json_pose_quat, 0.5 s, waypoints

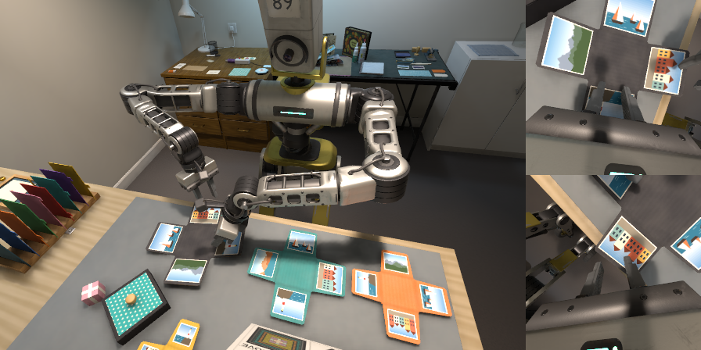R 306 -233 50, 7 14 -99, 87 -49 -1, 37. L 428 -151 41, 8 -49 -87, -99 -17 0, 30. Base. Camera 771 114 634, -70 -24 -68, -26 96 -7
{"right": {"position": [0.306, -0.233, 0.050], "rotation": [0.043, -0.860, -0.504, -0.066], "gripper": 0.037}, "left": {"position": [0.428, -0.151, 0.041], "rotation": [0.166, 0.737, -0.624, 0.198], "gripper": 0.030}, "base": [0.000, 0.000, 0.000]}

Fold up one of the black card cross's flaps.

{"right": {"position": [0.290, -0.231, 0.049], "rotation": [0.056, -0.749, -0.658, -0.062], "gripper": 0.000}}
